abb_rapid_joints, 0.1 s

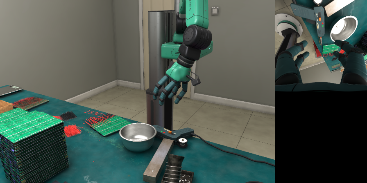R joints 64 51 99 -37 41 73, 190 -487 155, -38 -12 -92, -23 -95 22, 73, tips 18 -45 147, 18 45 146, -18 45 146, -18 -45 146. Torso joints 867. Camera 560 -1223 478, -53 78 -33, 83 56 -3
MoveAbsJ [63.7,50.5,98.8,-37.2,40.9,73.1], vmax, fine, tool0;
g_MoveTo 73.3;
Set_thumb [18.4,-44.7,146.5];
Set_index [18.4,44.6,146.5];
Set_middle [-18.4,44.6,146.5];
Set_ring [-18.4,-44.6,146.5];
Set_torso [867.3];

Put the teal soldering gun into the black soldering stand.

MoveAbsJ [63.7,50.1,98.9,-36.9,41.2,72.8], vmax, fine, tool0;
g_MoveTo 73.4;
Set_index [18.4,45.1,146.2];
Set_middle [-18.4,45.1,146.2];
Set_ring [-18.4,-45.1,146.2];
Set_torso [844.0];
